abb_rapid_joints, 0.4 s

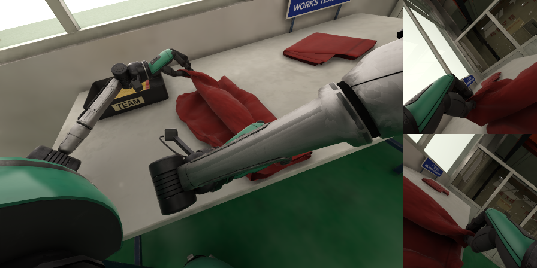R joints 139 -21 -113 107 -105 115 -31, 425 72 874, 53 -31 -79, 68 -41 61, 0, tips 16 38 124, 22 53 126, 3 52 126, -13 47 122, -28 49 109. L joints 26 61 7 84 131 -45 -67, 630 420 911, 63 -43 -65, -55 35 -76, 0, tips 16 -38 124, 21 -52 126, 3 -50 125, -12 -47 122, -28 -49 110. Torso joints 129. Base. Head 33 33. Camera 197 49 1161, 52 46 -72, 52 -84 -15
T_ROB_R: MoveAbsJ [139.0,-21.0,-113.1,107.1,-104.9,115.3,-30.6], vmax, fine, tool0;
T_ROB_R: g_MoveTo 0.0;
T_ROB_R: Set_thumb [15.7,37.7,123.6];
T_ROB_R: Set_index [22.2,52.8,126.4];
T_ROB_R: Set_middle [3.2,51.7,126.1];
T_ROB_R: Set_ring [-12.9,47.3,121.8];
T_ROB_R: Set_little [-27.6,48.9,109.2];
T_ROB_L: MoveAbsJ [26.3,61.0,6.9,84.0,130.8,-45.3,-67.1], vmax, fine, tool0;
T_ROB_L: g_MoveTo 0.0;
T_ROB_L: Set_thumb [15.9,-37.7,124.3];
T_ROB_L: Set_index [21.4,-52.2,126.2];
T_ROB_L: Set_middle [3.4,-50.4,125.0];
T_ROB_L: Set_ring [-12.2,-47.2,121.7];
T_ROB_L: Set_little [-28.1,-48.8,109.5];
Set_torso [129.2];
Set_base [0.0,0.0,0.0];
Set_head [32.9,32.9];

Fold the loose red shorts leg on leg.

T_ROB_R: MoveAbsJ [139.0,-20.9,-113.0,107.2,-104.8,115.4,-30.7], vmax, fine, tool0;
T_ROB_R: Set_thumb [19.6,71.0,106.8];
T_ROB_R: Set_index [18.8,29.7,115.0];
T_ROB_R: Set_middle [4.7,39.9,119.5];
T_ROB_R: Set_ring [-12.9,47.2,121.8];
T_ROB_R: Set_little [-27.5,48.8,109.2];
T_ROB_L: MoveAbsJ [25.7,72.7,-4.3,83.7,153.1,-39.0,-79.6], vmax, fine, tool0;
T_ROB_L: Set_thumb [20.2,-72.7,105.9];
T_ROB_L: Set_index [18.5,-29.3,115.4];
T_ROB_L: Set_middle [4.7,-41.2,119.9];
T_ROB_L: Set_ring [-12.2,-47.9,121.7];
T_ROB_L: Set_little [-28.0,-48.8,109.5];
Set_base [0.0,0.1,0.0];
Set_head [32.8,32.9];
